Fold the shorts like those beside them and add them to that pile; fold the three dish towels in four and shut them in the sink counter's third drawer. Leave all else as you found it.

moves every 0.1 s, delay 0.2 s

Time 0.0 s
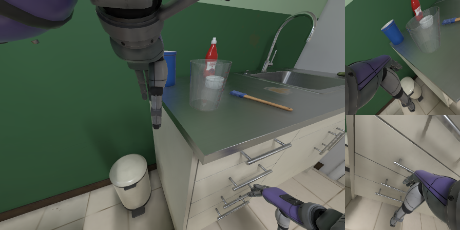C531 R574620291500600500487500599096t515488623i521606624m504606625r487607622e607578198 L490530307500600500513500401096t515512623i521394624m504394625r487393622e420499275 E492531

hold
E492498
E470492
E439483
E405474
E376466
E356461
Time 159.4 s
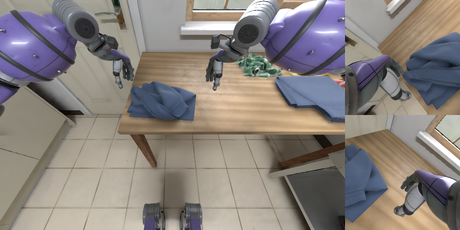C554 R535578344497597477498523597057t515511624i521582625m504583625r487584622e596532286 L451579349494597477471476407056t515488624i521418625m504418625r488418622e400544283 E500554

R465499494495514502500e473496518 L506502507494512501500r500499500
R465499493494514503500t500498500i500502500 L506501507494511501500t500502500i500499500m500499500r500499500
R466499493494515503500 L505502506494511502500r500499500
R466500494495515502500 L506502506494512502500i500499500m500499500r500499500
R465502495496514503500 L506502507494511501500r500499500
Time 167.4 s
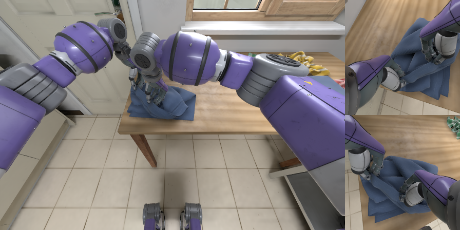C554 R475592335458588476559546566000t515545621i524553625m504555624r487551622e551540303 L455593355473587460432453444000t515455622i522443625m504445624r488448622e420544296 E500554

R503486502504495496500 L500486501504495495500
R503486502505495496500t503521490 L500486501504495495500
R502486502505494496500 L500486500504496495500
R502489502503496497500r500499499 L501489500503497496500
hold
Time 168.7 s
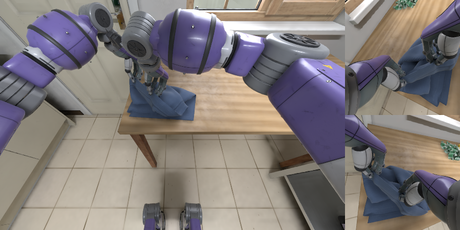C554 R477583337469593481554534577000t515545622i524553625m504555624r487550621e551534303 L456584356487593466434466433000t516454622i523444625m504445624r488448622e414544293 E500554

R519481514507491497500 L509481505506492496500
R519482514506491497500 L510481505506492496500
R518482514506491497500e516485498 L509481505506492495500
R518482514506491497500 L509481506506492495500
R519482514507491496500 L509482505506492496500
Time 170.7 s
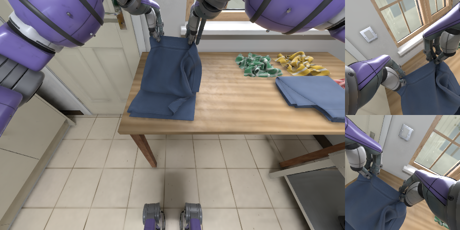C554 R516546366486597519503481598000t515545622i525553625m504555625r487549621e587518292 L487546370518597514476518405000t516454622i524443625m504445624r488448622e420535297 E500554

R513492507 L508492504504496499500
R506497503502499500500
L498500501i496517493
Ri495484493 Lr500501500
hold
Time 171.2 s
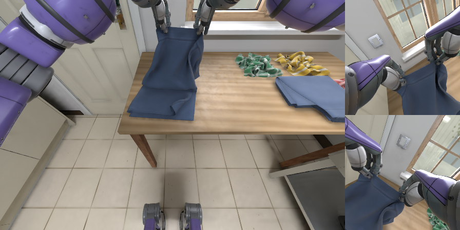C554 R522542369485595526496473596000t515545622i525553625m504555625r487549621e591519290 L492542372519595523484526405000t516453621i524443625m504445624r488448622e423534298 E500554

Lt503480490m501507497
hold
Rt505522489i499482492 Li498518492
hold
Li498519492
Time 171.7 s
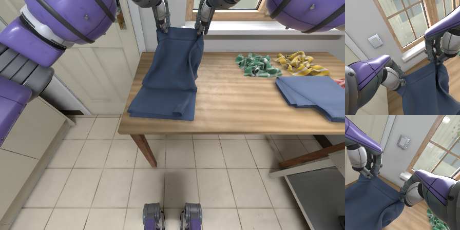C554 R522542369485595526496473596000t513545622i521554625m504555625r487549621e591519290 L493542372520595523483526405000t516453622i522442626m504445624r487449622e423534298 E500554

Rm501492496 L496501501500499501500
hold
hold
hold
hold
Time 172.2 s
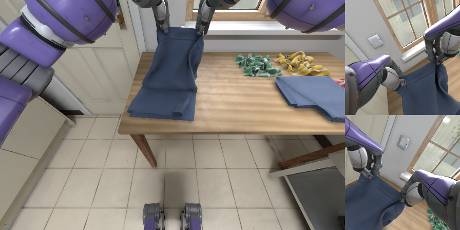C554 R522542369485595526496473596000t512545622i518555625m503555625r487549621e591519290 L493542372519595523483526405000t516453622i519442626m504445624r487449622e423535298 E500554

hold
hold
hold
hold
hold
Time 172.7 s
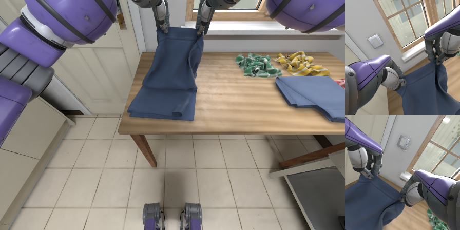C554 R522542369485595526496473596000t512545622i518555625m503555625r487549621e590519290 L493542372519595523483526405000t516453622i519442626m504445624r487449622e423535298 E500554

hold
hold
hold
hold
hold
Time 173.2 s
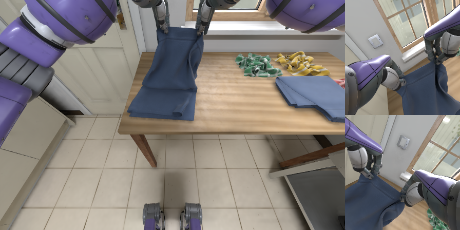C554 R522542369485595526496473596000t512545622i518555625m503555625r487549621e590519290 L493542372519595523483526405000t516453622i519442626m504445624r487449622e423535298 E500554

hold
hold
hold
hold
hold
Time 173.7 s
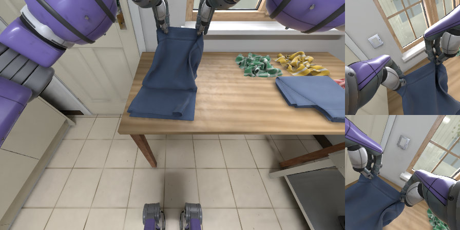C554 R522542369485595526496473596000t512545622i518555625m503555625r487549621e590519290 L493542372519595523483526405000t516453622i519442626m504445624r487449622e423535298 E500554

hold
hold
hold
hold
hold
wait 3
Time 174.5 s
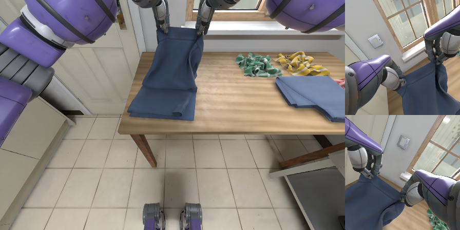C554 R522542369485595526496473596000t512545622i518555625m503555625r487549621e590519290 L493542372519595523483526405000t516453622i519442626m504445624r487449622e423535298 E500554

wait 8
R503500501 L496499502
R503494506 L497493506
R503487512 L497487510
R503484515 L497483512
R503484515 L498483513
R503489513 L498488512
R503495512 L498494510
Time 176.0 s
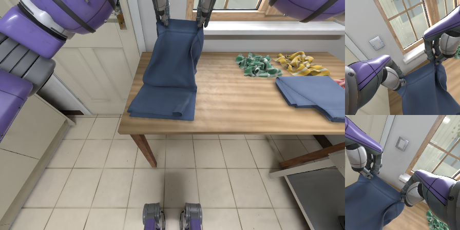C554 R522536375485595526496473596000t512545622i518555625m503555625r487549621e587517292 L493535376519596523483526405000t516453622i519442626m504445624r487449622e427530300 E500554

R503498508 L498498506
hold
hold
L497500501
R502501500
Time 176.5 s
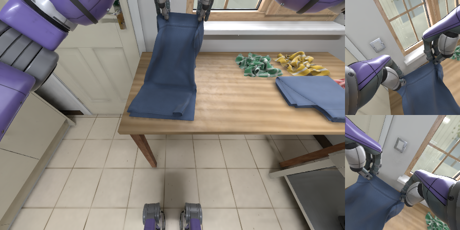C554 R522534378485595526496473596000t512545622i518555625m503555625r487549621e585516293 L493534379519595523484526405000t516453622i519442626m504445624r487449622e429529301 E500554

hold
hold
hold
hold
hold
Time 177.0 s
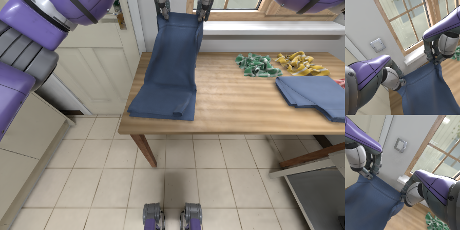C554 R522534378485595526496473596000t512545622i518555625m503555625r487549621e585516293 L493534379519595523484526405000t516453622i519442626m504445624r487449622e429529301 E500554

hold
hold
hold
hold
hold
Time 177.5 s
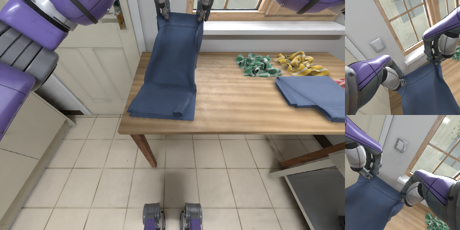C554 R522534378485595526496473596000t512545622i518555625m503555625r487549621e585516293 L493534379519595523484526405000t516453622i519442626m504445624r487449622e429529301 E500554

hold
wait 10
R501513500e502503499 L498509501e495502498
R499526499e505509500 L500518499
R499533492 L499526492
R499532483 L497529483
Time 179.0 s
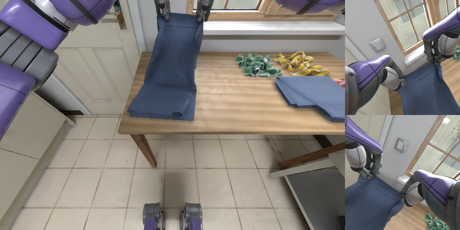C554 R522537378485595526496473596000t512545622i518555625m503555625r487549621e586518293 L493536379519595523484526405000t516453622i519442626m504445624r487449622e428530300 E500554

R498529475503501500500 L496528476503501500500
R498526470506502500500 L496526472507502499500
R498525468508503500500e517514489 L497525471508502499500
R499522470507503500500e516512489 L497523472507502499500
R499514481504502500500 L498516482504502499500
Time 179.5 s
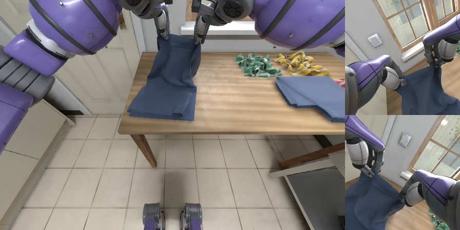C554 R521552367486593532498467594000t512545622i518555625m503555625r487549621e594526288 L493549369520593529483533407000t516453622i519442626m504445624r487449622e417542295 E500554

R500506493
R500502499500500500500
R501501500
hold
hold
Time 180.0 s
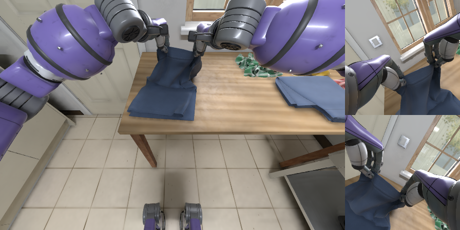C554 R520557360486591538500461592000t512545622i518555625m503555625r487549621e596528287 L492555363522592534481538409000t516453622i519442626m504445624r487449622e413546292 E500554

hold
L499500500
hold
R500500500 B496500500
B485501500
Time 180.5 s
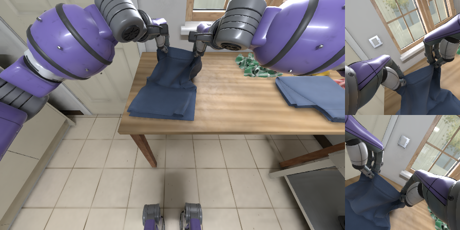C554 R520557361486591538500462592000t512545622i518555625m503555625r487549621e596528287 L492555363522592533481538409000t516453622i519442626m504445624r487449622e413546292 E500554

B469502500
B454503500
B447503500
B447503499
B455503499
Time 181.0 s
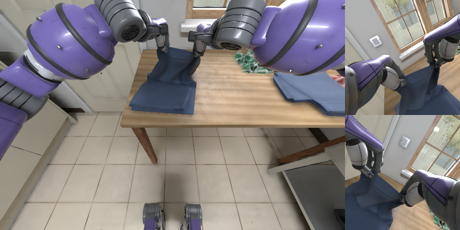C554 R520557361486592538500462592000t512545622i518555625m503555625r487549621e596528283 L492555363522592533481537409000t516453622i519442626m504445624r487449622e413546289 E500554

B467502500
B485501500
hold
hold
hold
